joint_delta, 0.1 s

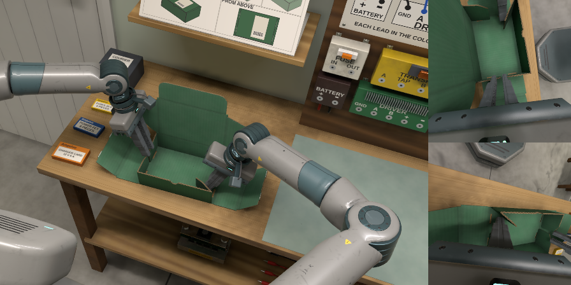R joints 89 36 -98 99 -80 63 -124, 612 -89 788, -2 38 -93, -5 93 38, 0. L joints 93 34 -97 95 -81 71 -29, 642 107 829, 2 -27 -96, -100 -3 -1, 16. Torso joints 576. Base. Camera -79 -297 1869, 61 18 -78, 34 -94 5

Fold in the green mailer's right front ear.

R497524505488503506463501 L495497496495500502498501 B500500500
